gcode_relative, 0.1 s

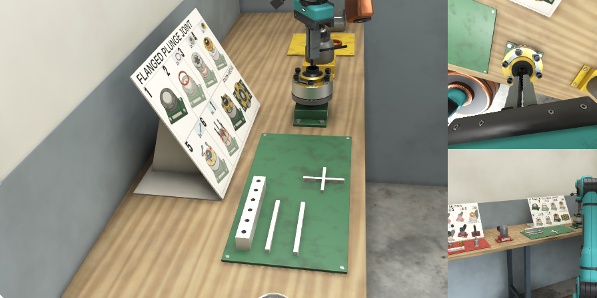R 607 -506 967, -1 0 -100, 42 -91 0, 5. Camera 654 687 1427, 13 -85 -51, -99 -11 -8

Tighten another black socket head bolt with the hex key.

G91 G1 X-1.2 Y-8.8 Z-0.3 A-0.3 B0.5 C-6.7 S0.0
